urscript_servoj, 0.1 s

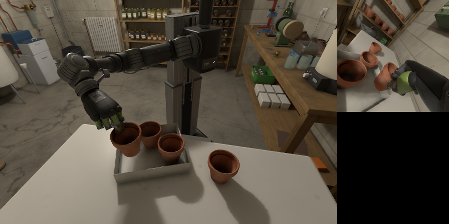R joints 116 104 88 57 -65 -83 -61, 347 -593 162, 21 6 -98, 94 25 22, 1, tips 16 41 112, 24 58 112, 8 58 113, -12 48 56, -26 46 51. Torso joints 739. Camera 742 -652 496, -68 41 -61, 53 85 -3
servoj([2.0292, 1.8122, 1.5418, 0.9913, -1.1307, -1.4408, -1.0658])
rq_move(253)
set_thumb([0.016, 0.041, 0.112])
set_index([0.024, 0.058, 0.112])
set_middle([0.008, 0.058, 0.113])
set_ring([-0.012, 0.048, 0.056])
set_little([-0.026, 0.046, 0.051])
set_torso([0.739])

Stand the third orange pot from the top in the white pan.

servoj([2.0196, 1.8612, 1.3807, 1.0205, -1.0231, -1.3195, -1.1531])
rq_move(255)
set_thumb([0.022, 0.068, 0.098])
set_index([0.023, 0.046, 0.108])
set_middle([0.005, 0.046, 0.107])
set_ring([-0.012, 0.047, 0.056])
set_little([-0.025, 0.045, 0.051])
